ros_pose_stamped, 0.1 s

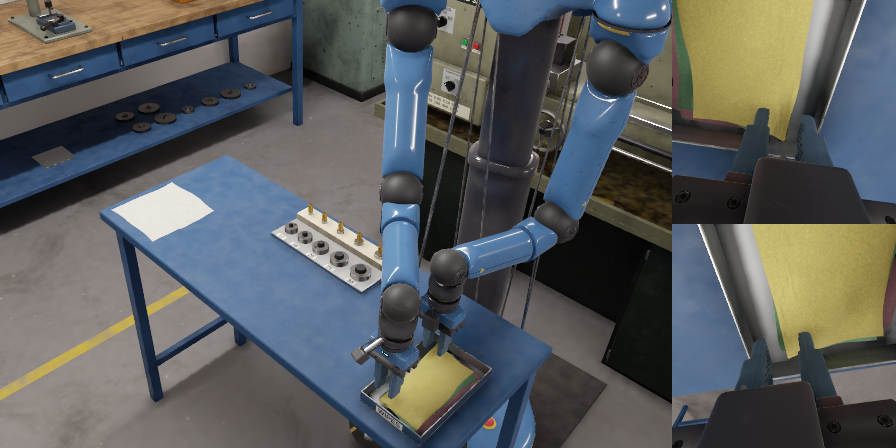R 597 -26 43, 7 -1 -100, 30 95 1, 28. L 441 24 45, 0 0 -100, -30 -95 0, 28. Base. Camera 1485 263 1141, -73 -34 -59, -44 90 3
right_pose: {position: {x: 0.5974, y: -0.0263, z: 0.0434}, orientation: {x: 0.152, y: 0.988, z: -0.002, w: 0.036}}
right_gripper: {position: 0.0278}
left_pose: {position: {x: 0.4406, y: 0.0236, z: 0.0454}, orientation: {x: 0.988, y: -0.152, z: 0.002, w: 0.000}}
left_gripper: {position: 0.0281}
base: {forward: 0.0000, left: 0.0000, turn_left: 0.000}

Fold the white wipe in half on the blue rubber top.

right_pose: {position: {x: 0.5978, y: -0.0266, z: 0.0457}, orientation: {x: 0.152, y: 0.988, z: -0.001, w: 0.037}}
left_pose: {position: {x: 0.4404, y: 0.0236, z: 0.0473}, orientation: {x: 0.988, y: -0.152, z: 0.002, w: 0.000}}
